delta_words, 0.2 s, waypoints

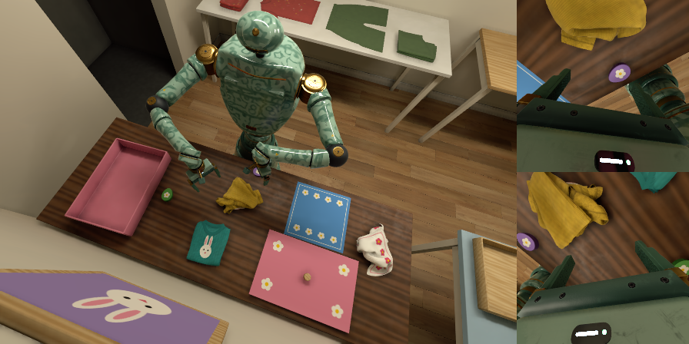R -195 987 404, 21 97 -15, -79 8 -61, 110. L 57 995 460, 1 100 1, -40 0 92, 110. Base. Camera 1124, 4 90 42, 100 -5 0

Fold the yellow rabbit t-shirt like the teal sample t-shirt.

R right 3 down 16 away 1 tipnear 2 ccw 7 tipright 1 L left 8 down 12 away 6 cw 2 B500500500
